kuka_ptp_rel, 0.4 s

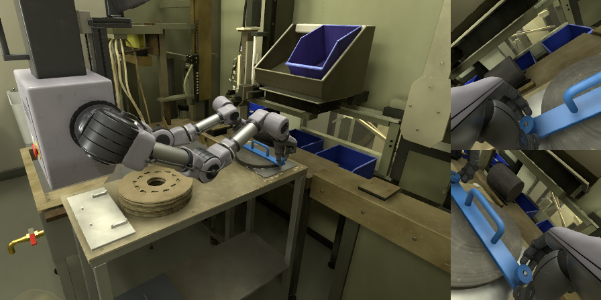R joints 52 -11 60 1 -73 -15, 735 -131 54, 7 0 -100, 93 35 6, 32, tips 13 23 124, 23 71 125, 5 69 125, -11 40 62, -27 37 57. L joints 51 -17 56 -24 -69 20, 737 123 56, 7 -1 -100, -98 -16 -7, 30, tips 16 -24 124, 22 -69 125, 5 -70 125, -11 -40 62, -27 -38 57. Torso joints 419. Base. Camera -131 -846 578, 57 72 -41, 79 -61 2

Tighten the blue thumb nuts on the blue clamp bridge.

R: PTP_REL {A1 2.20, A2 0.41, A3 -3.37, A4 0.63, A5 -1.17, A6 0.17}
R: GRIP(32.7)
R: SET_thumb({thumb_x 0.9, thumb_y 0.2, thumb_z 1.1})
R: SET_ring({ring_x 0.0, ring_y -0.1, ring_z 1.6})
R: SET_little({little_x 0.0, little_y 0.0, little_z 1.0})
L: PTP_REL {A1 2.32, A2 0.20, A3 -3.61, A4 0.64, A5 -1.38, A6 0.53}
L: GRIP(32.1)
L: SET_index({index_x 0.2, index_y -0.9, index_z 0.0})
L: SET_ring({ring_x 0.0, ring_y 0.0, ring_z 1.2})
L: SET_little({little_x 0.1, little_y 0.1, little_z 1.3})
